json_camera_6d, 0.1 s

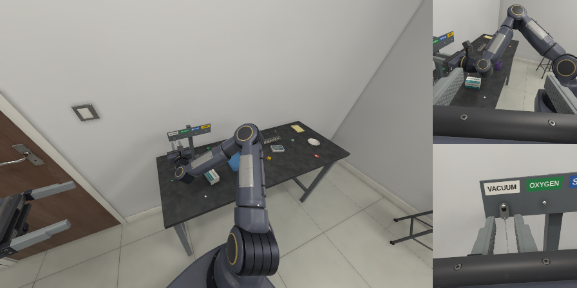R -218 0 785, -37 -60 71, 93 -24 28, 25. L -355 140 339, 83 -24 51, 55 50 -66, 110. Base. Camera 780, 0 -76 -65
{"right": {"position": [-0.218, 0.000, 0.785], "rotation": [-0.002, -0.762, -0.648, 0.927, -0.244, 0.284], "gripper": 0.025}, "left": {"position": [-0.355, 0.140, 0.339], "rotation": [0.100, -0.831, -0.547, 0.552, 0.504, -0.665], "gripper": 0.110}, "base": [0.000, 0.000, 0.000]}

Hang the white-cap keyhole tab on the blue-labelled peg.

{"right": {"position": [-0.225, -0.009, 0.796], "rotation": [-0.002, -0.762, -0.648, 0.927, -0.244, 0.284], "gripper": 0.025}, "left": {"position": [-0.355, 0.140, 0.339], "rotation": [0.101, -0.831, -0.548, 0.552, 0.505, -0.664], "gripper": 0.110}, "base": [0.000, 0.000, 0.000]}
